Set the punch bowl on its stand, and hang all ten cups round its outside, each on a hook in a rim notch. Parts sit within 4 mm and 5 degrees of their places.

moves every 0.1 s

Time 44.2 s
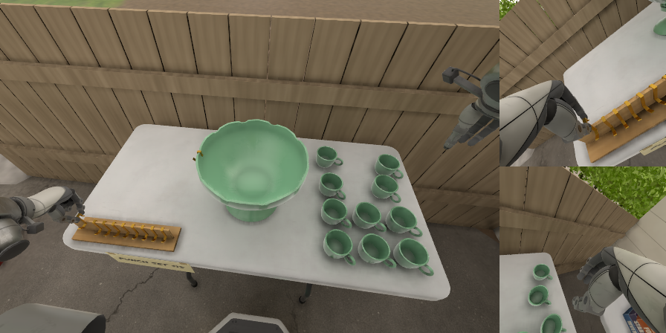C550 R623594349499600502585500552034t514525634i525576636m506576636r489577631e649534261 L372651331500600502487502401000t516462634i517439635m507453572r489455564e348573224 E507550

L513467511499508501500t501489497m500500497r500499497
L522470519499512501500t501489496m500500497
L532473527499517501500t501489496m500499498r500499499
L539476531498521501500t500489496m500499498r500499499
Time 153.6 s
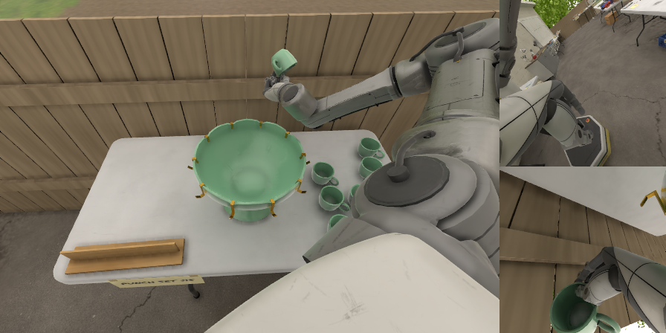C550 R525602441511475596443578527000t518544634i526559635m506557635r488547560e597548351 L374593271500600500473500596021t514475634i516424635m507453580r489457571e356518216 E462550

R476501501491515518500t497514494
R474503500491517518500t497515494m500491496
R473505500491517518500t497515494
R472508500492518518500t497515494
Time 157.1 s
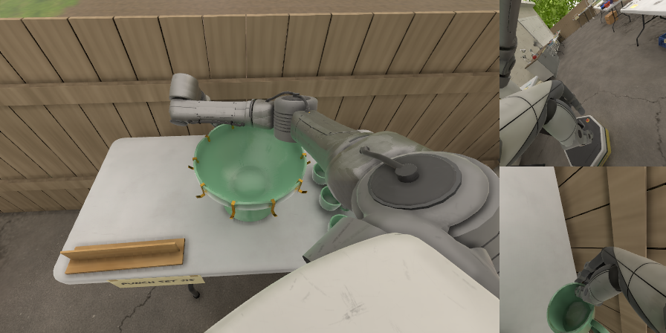C550 R472644419561579495466532588000t517543634i526558635m507557635r488547560e528587360 L375593271500600500473500596021t514475634i516424635m507453580r489457571e356517215 E462550

R504502489500496498500t497515494
R505503486500495497500t497515494
R505504486500496498500t497515494
R504503487500497499500t497515494
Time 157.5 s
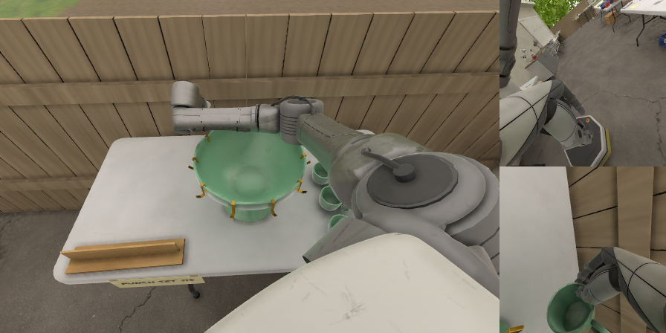C550 R473645415564577499462533586000t517543634i526558635m507556635r488547560e532589359 L375593271500600500473500596021t514475634i516424635m507453580r489457571e356517216 E462550

R505504489t497515494
R505504490t497515494
R504504492t497515494
R503505493t497515494
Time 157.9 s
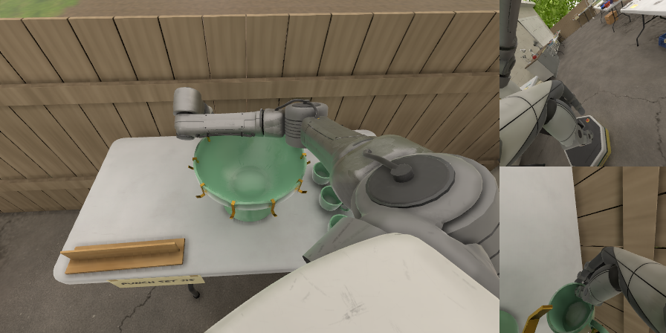C550 R475647411564577500461533586000t517543634i526558635m507556635r488547560e536591358 L375593271500600500473500596021t514475634i516424635m507453580r489457571e356517216 E462550

R502505495t497515494
R502505497t497515494
R501504498t497515494
R501503498t497515495
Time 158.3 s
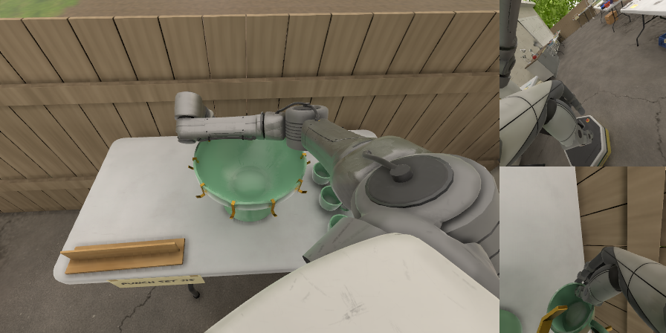C550 R475650410564577499461533586000t517543634i526558635m507556635r488547560e536592358 L375593271500600500473500596021t514475634i516424635m507453580r489457571e356517216 E462550

R501501499t497515495
R501500499t497515494
Rt497516494
Rt497516494
Rt497515494m499493496
R501499499t499507498i499496499m499496498
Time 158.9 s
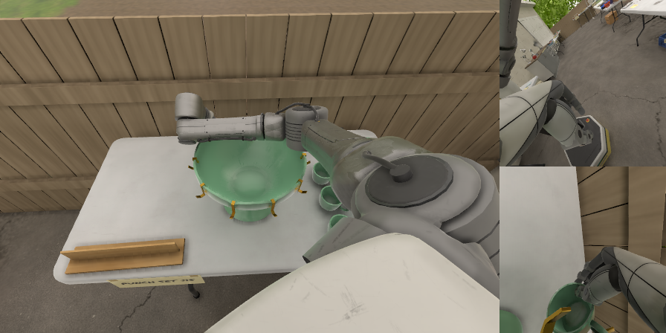C550 R475651410564577499461533586000t517543634i526558635m507557635r488547560e536593358 L375593271500600500473500596021t514475634i516424635m507453580r489457571e356517216 E462550

R501500499t500499500i500501500m500499500
Rm500501500
hold
Rt500500499i500501500m500502500
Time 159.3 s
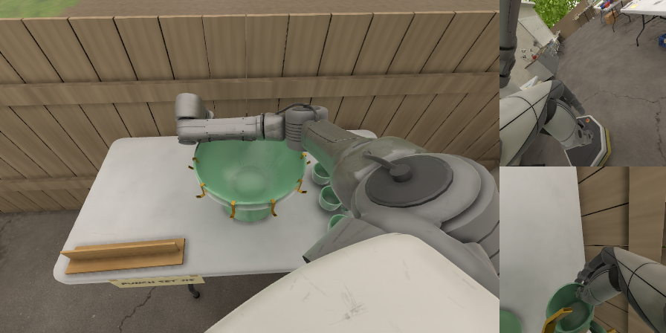C550 R475651410564577499461533586001t517541634i526560635m507558636r488547560e536593358 L375593271500600500473500596021t514475634i516424635m507453580r489457571e356517216 E462550

Rt500499500i500502500m500502500
Rt499495500i500506500m500506500r500499501
Rt498491500i500508500m500510500r500498505
R500498499t498488500i500510500m500512500r500499506
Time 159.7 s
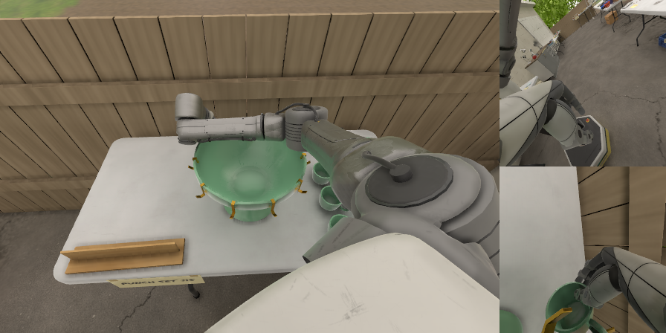C550 R475651410564577499461534586011t516537634i526565635m507564635r489545562e536593358 L375593271500600500473500596021t514475634i516424635m507453580r489457571e356517216 E462550

R498497499t498490500i500509500m500510500r501499506
R494495498r501499505e491495502
R490492497r500499505
R486488497r500499503
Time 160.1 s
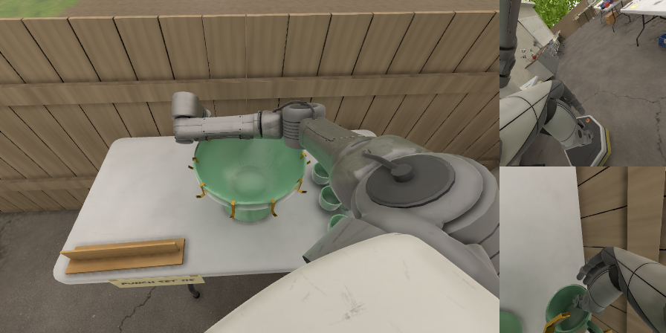C550 R473649409564577499461534586030t515527634i526574635m507574635r489544570e534591358 L375592271500600500473500596021t514475634i516424635m507453580r489457571e356517216 E462550

R484486497500500501500
R484485502499501504500
R488484509498503508500
R496486517496504512500
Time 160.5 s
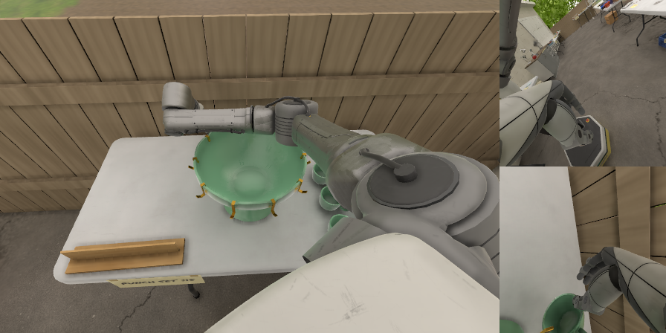C550 R466644411560580497461533586031t515527634i526574635m507574635r489543571e529589359 L375593271500600500473500596021t514475634i516424635m507453580r489457571e356517216 E462550

R507488525495505517500
R522493529494506521500
R534498528494507523500
R545503523494508523500
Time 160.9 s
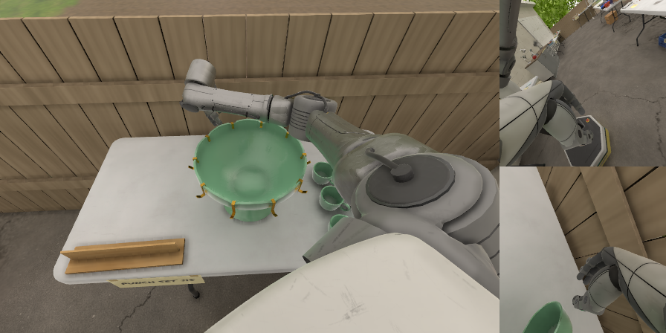C550 R472641422534593485460529587031t515527634i526574635m507574635r489543571e542588360 L375593271500600500473500596021t514475634i516424635m507453580r489457571e356517215 E462550

R553507517493508523500
R558510509493508523500e564506487
R560511502494509522500
R561511495495509521500
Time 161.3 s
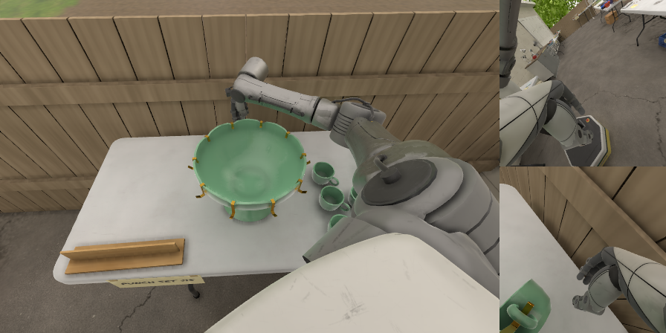C550 R494645426499597474462524589031t515527634i526574635m507574635r489543571e569590354 L375592271500600500473500596021t514475634i516424635m507453580r489457571e356517215 E462550

R561512489495510520500
R561512484495510519500
R561512480495510518500
R560512477495510517500
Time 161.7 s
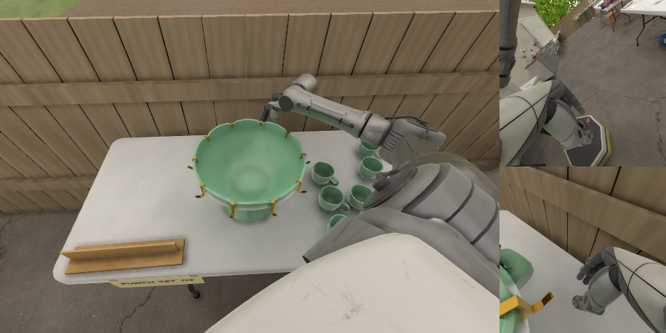C550 R516650421471591470468520592031t515527634i526574635m507574635r489543571e596592339 L374592271500600500473500596021t514475634i516424635m507453580r489457571e356517216 E462550

R559511474495511517500
R558510471495512516500
R558510469496512515500
R556510467496512515500
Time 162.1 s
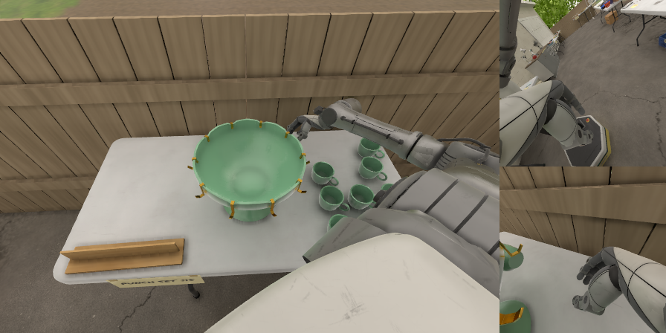C550 R543655409442577473481519596031t515527634i526574635m507574635r489543571e615592319 L374592271500600500473500596021t514475634i516424635m507453580r489457571e355518216 E462550

R555509466496512514500
R551508468497511513500
R544507471498510511500
R533505477498508509500
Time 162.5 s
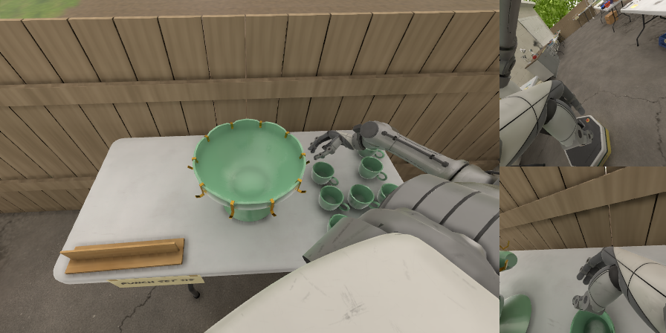C550 R564657396425564483494519598031t515527634i526574635m507574635r489543571e625594298 L374592271500600500473500596021t514475634i516424635m507453580r489457571e355518216 E462550

R521503484498505506500
R510502491499502503500
R504501496
hold
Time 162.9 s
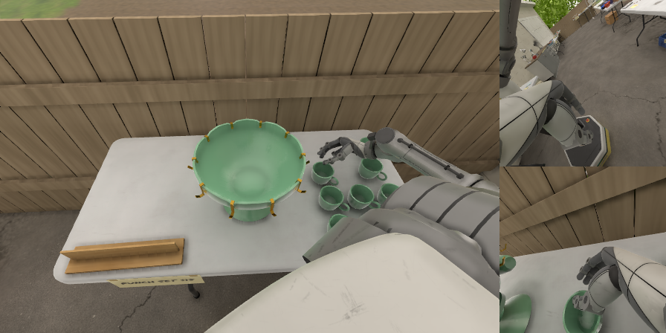C550 R570659392420559486498521598031t515527634i526574635m507574635r489543571e626596292 L374592271500600500473500596021t514475634i516424635m507453580r489457571e355518217 E462550

hold
hold
hold
R499498499
R498498499
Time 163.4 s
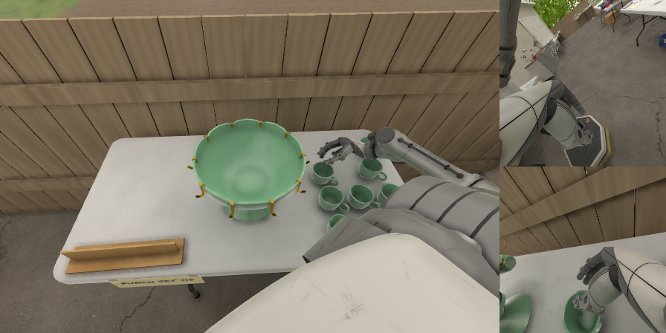C550 R570658392421559485497521598031t515527634i526574635m507574635r489543571e626596292 L374592271500600500473500596021t514475634i516424635m507453580r489457571e355518216 E462550

R498499498
hold
hold
R500499499m500499500
R500502499t501504500i500496500m500496500
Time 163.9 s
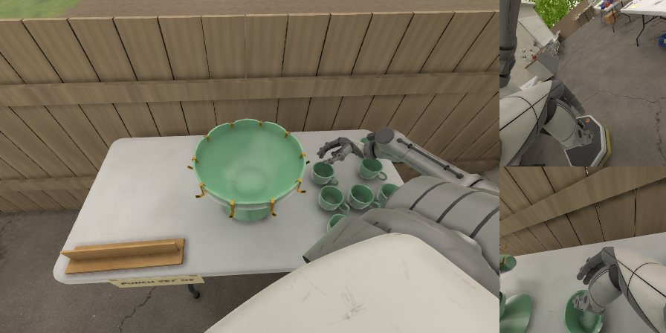C550 R570659392421559485497521598031t515527634i526574635m507574635r489543571e626596292 L374592271500600500473500596021t514475634i516424635m507453580r489457571e355518216 E462550

R500505499t501505500i500495500m500495500
R501509499i500495500m500495500
R501512499t501504500i500495500m500495500
R501513499i500495500m500495500
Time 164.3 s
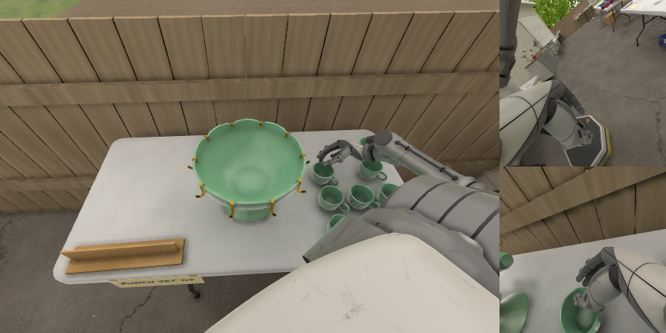C550 R570663392421559485497521598020t516532634i526568635m507568636r489543571e624599292 L374592271500600500473500596021t514475634i516424635m507453580r489457571e355518216 E462550

R500512499t500503500i500495500m500494500
R500509499t500503500i500495500m500494500
R500505499t501503500i500495500m500494500
R500502499t501504501i500494500m500494500
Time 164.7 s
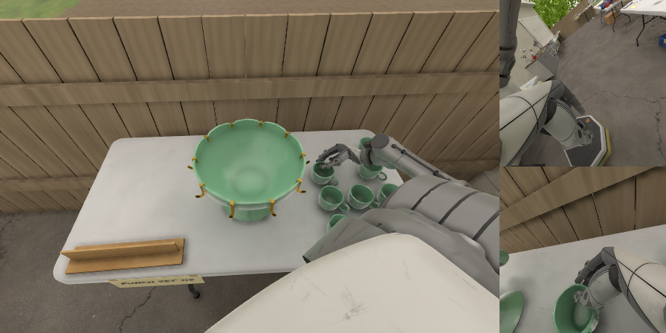C550 R570667392420559485497521598009t516536634i526562636m507561636r489543571e622602292 L374592271500600500473500596021t514475634i516424635m507453580r489457571e355518216 E462550

Ri499494500m500494500
Rt501504500i499494499
Rt500502499i500499499m499498499
Rt501508498i499498499m499496498r500500499
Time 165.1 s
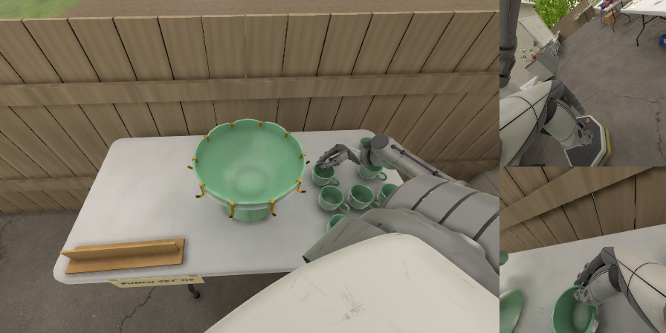C550 R570668392421559485497521598002t516538635i525556635m507556636r489543571e622602292 L374592271500600500473500596021t514475634i516424635m507453580r489457571e355518216 E462550

Rt501514495i499496498m499494496r500500497
Rt501515495i499495498m499493496
Rt501511497m499494497r500500497
Rt501512496m499493496r500500497
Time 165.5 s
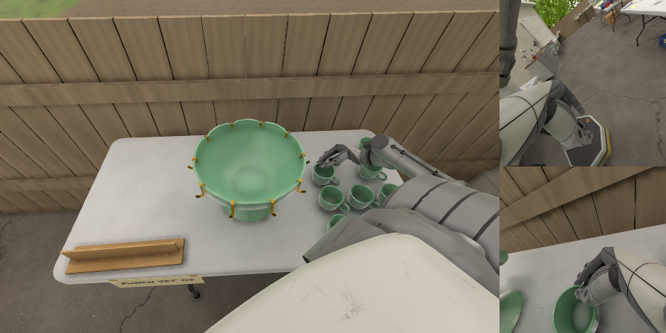C550 R570668392421559485497521598000t517540634i525555635m506556636r489543568e622602292 L374592271500600500473500596021t514475634i516424635m507453580r489457571e355518216 E462550

Rt501512496r500500497
R500498498t501512496r500500497
R500494498t500512496m500493497r500501497
R500489499t500512496r500501497
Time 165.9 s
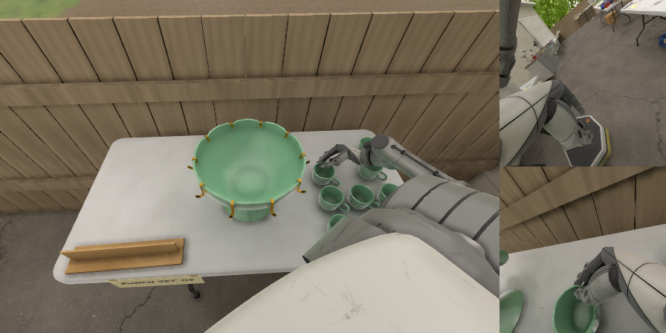C550 R570667392421559485497521598000t517540634i525555634m506556635r489544564e622602292 L374592271500600500473500596021t514475634i516424635m507453580r489457571e355518216 E462550

R500481499t500514495i498495498m500492496r500501497
R500473499t500512496m500492496r500501498
R499467500t500514495e513477502
R497465501500499500500t500516494i499494497m499491495r500502499
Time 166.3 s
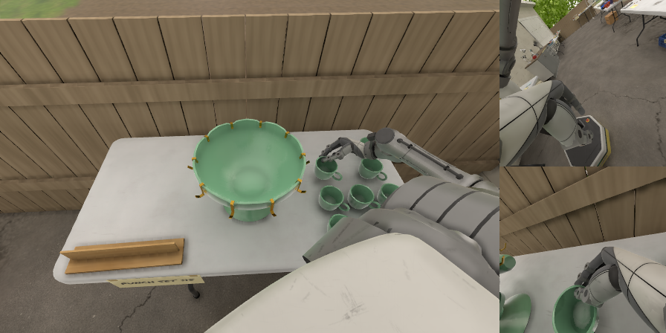C550 R570657392421559486498521598000t517540634i525555634m508556636r489545561e626595292 L374592271500600500473500596021t514475634i516424635m507453580r489457571e355518216 E462550

R490469506501497498500t501518494i499493498m498490495
R481475513502494497500t500517494
R468484522503490495500t500517494
R458492529505488492500t500517494
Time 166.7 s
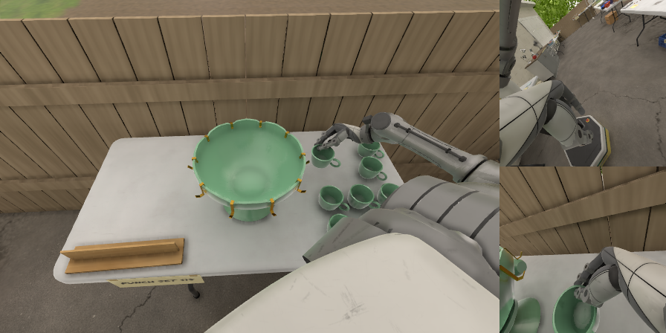C550 R562647398425563480490518598000t517540634i525555635m507556636r489547560e626589301 L374592271500600500473500596021t514475634i516424635m507453580r489457571e355518217 E462550

R452497533506486490500t500518494i498494497
R448500533507485490500t500518494
R447502532507485489500t500518493
R446503529507486488500t500517493
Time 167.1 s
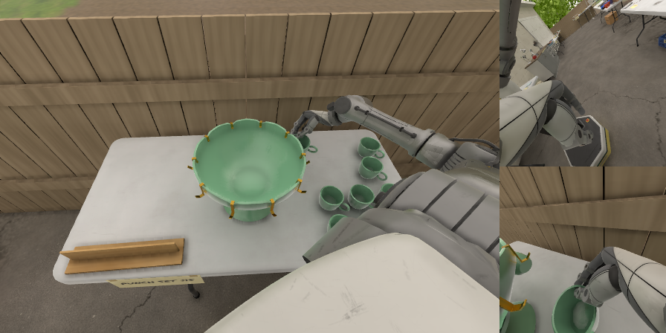C550 R541648412441576471470512595000t517540634i525555635m507556636r489547560e613591322 L374592271500600500473500596021t514475634i516424635m507453580r489457571e355518216 E462550

R445503528508486488500t500517493
R444503526508486488500t500517494
R442503524508487487500t500517494
R441502521508487487500t499517494
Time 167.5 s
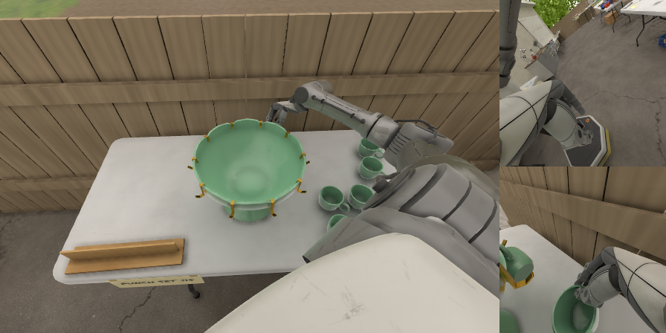C550 R518651424462587470453510588000t517540634i525555635m506556636r489547560e592593341 L374592271500600500473500596021t514475634i516424635m507453580r489457571e356517216 E462550

R440502519508486486500t499517494
R439502516508486485500t499517494
R437501512508486484500t499517494
R437501507508486484500t499517493
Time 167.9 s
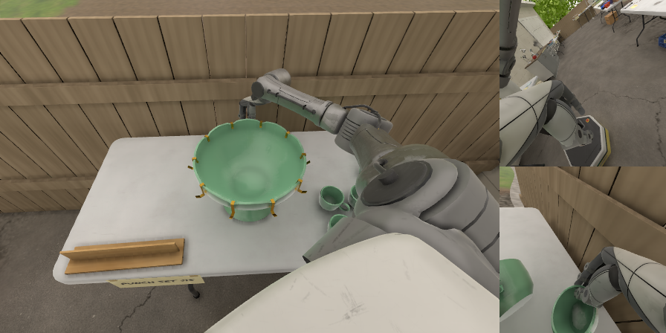C550 R496653431485595473439513578000t517540634i525555635m506556635r489547560e566593354 L374592271500600500473500596021t514475634i516424635m507453580r489457571e356517216 E462550

R438500500508485483500t499517493
R439498493507485481500t499517494
R441496485506485480500t499517494
R444496478506486480500t498517494
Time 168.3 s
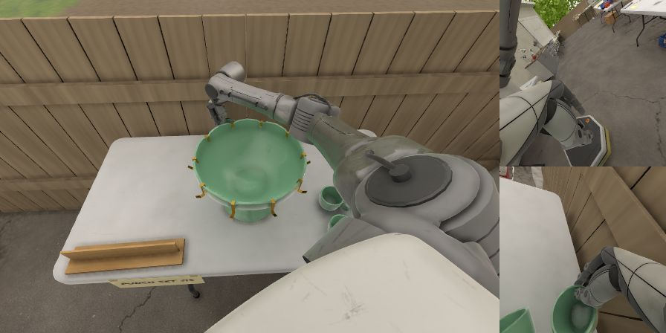C550 R468653431520597484427526563000t517540634i525555635m506555635r489547560e537589359 L375592271500600500473500596021t514475634i516424635m507453580r489457571e356517215 E462550

R451496470505486479500t498517494
R458495465504486479500t498517494m500492495
R467495460503486479500t498517494e453492491
R474495456503487479500t498517494e460494490
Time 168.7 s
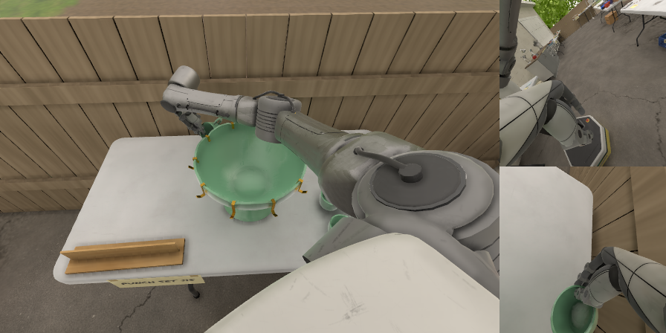C550 R451651418551586497426546550000t517540634i525555635m508555635r489547560e516585357 L375592271500600500473500596021t514475634i516424635m507453580r489457571e356517215 E462550

R481496452502488478500t498517494m498492496e465497488
R486497450501488478500t498517494
R491497453501489480500t498517494
R495497459501491483500t498517494
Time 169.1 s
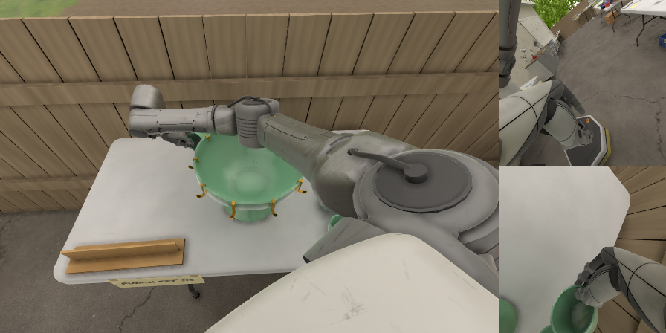C550 R445649399574566511436566539000t517540634i525555635m506555635r489547560e505586353 L375593271500600500473500596021t514475634i516424635m507453580r489457571e356517216 E462550

R498499470500494488500t497517494i499493497
R499499480499496492500t497517494
R501499490t497517494
Rt497517494
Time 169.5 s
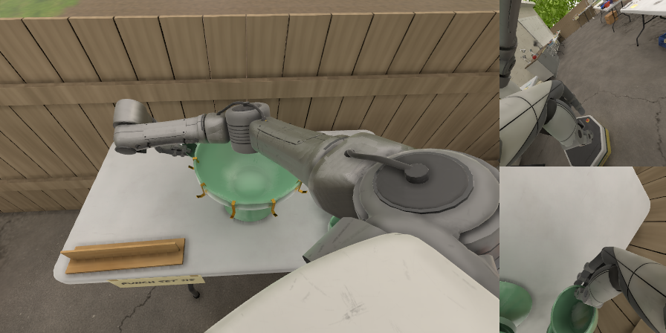C550 R444648390581556517442574535000t517540634i525555635m506556635r489547560e501587351 L375593271500600500473500596021t514475634i516424635m507453580r489457571e356517216 E462550

Rt497517494
Rt497517494
R501499499500500499500t497517494
Rt497517494
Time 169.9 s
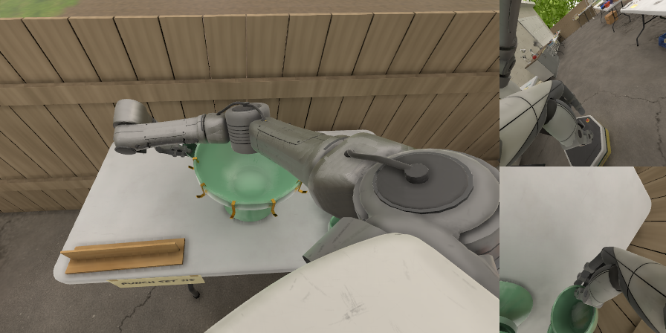C550 R444648390581556517442574535000t517540634i525555635m506556635r489547560e501587351 L375593271500600500473500596021t514475634i516424635m507453580r489457571e356517216 E462550

R503500498501501500500t497517494
R506501497502503501500t497517494
R509502495504504502500t496517494
R512503493506505502500t496517494
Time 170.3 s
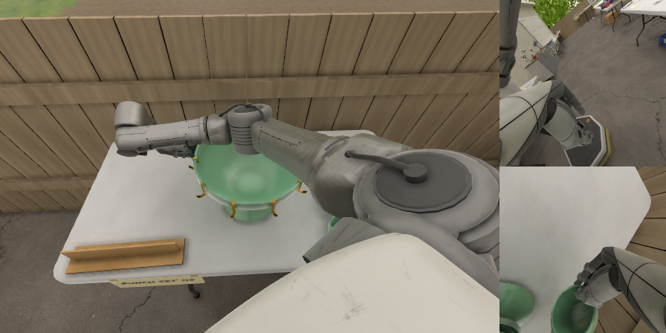C550 R446649389581556516443572539000t517540634i525555635m506556635r489547560e503588351 L375593271500600500473500596021t514475634i516424635m507453580r489457571e357517216 E462550

R513505492505505501500t496517494
R512504493t496517494
R510504494t496517494
R509504495500500500500t496517494
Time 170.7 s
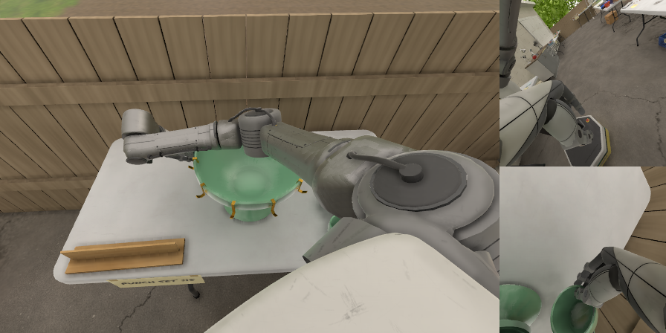C550 R450651386581556515444570545000t517540634i526555635m506556635r489547560e509591352 L375593271500600500473500596021t514475634i516424635m507453580r489457571e356517216 E462550

R509505496t496517494
R508505496t496517494
R506504497t496517494i498493497
R504505498t496517494
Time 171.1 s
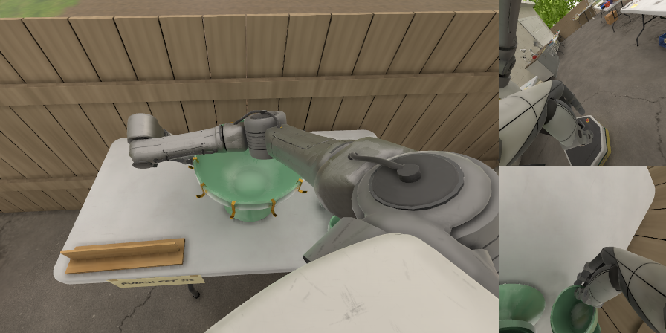C550 R453654385581556515444569545000t517540634i525555635m506556635r489547560e512593352 L375593271500600500473500596021t514475634i516424635m507453580r489457571e356517216 E462550

R502505498t495517494
R502504499t495517494
Rt495517494
R501500499t495517494
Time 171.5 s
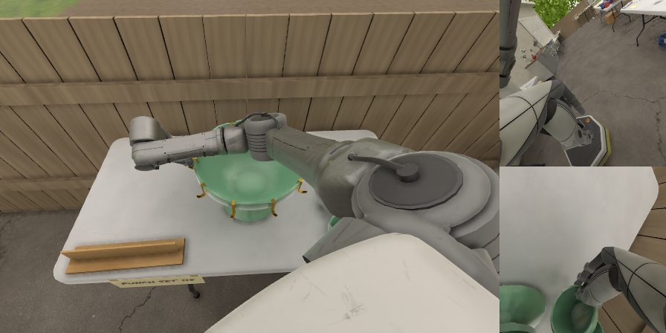C550 R454656385581556514444570545000t517540634i525555635m506556635r489547560e512594352 L375593271500600500473500596021t514475634i516424635m507453580r489457571e356517216 E462550

Rt495517494
Rt495517494
Rt495517494
Rt495517494
Rt495517494
R503499500t494517494
Rt494517494
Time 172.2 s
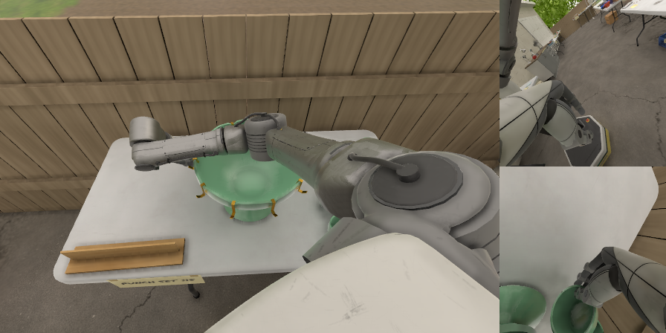C550 R453656385581556515444570545000t517540634i525555635m506556635r489547560e512594352 L375593271500600500473500596021t514475634i516424635m507453580r489457571e356517216 E462550

Rt494517494
Rt494517494
Rt494517494i498492497
Rt494516494
Rt495512495i498494497m500494497
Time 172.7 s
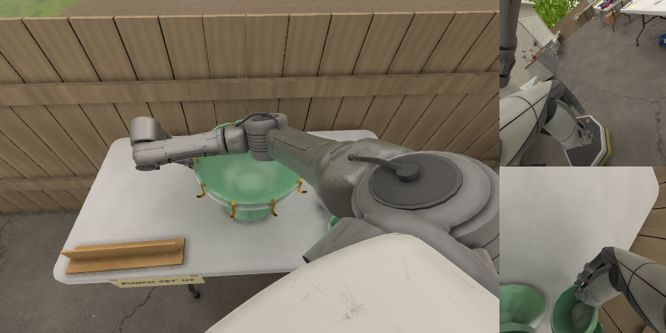C550 R454656385581556515444570545000t517540634i525555635m506556635r489547560e512594352 L375593271500600500473500596021t514475634i516424635m507453580r489457571e356517216 E462550

Rt498504499i499498499m500498499
R501500499t500500501i500501500m500501500
Rt500499500
Ri500501500m500501500
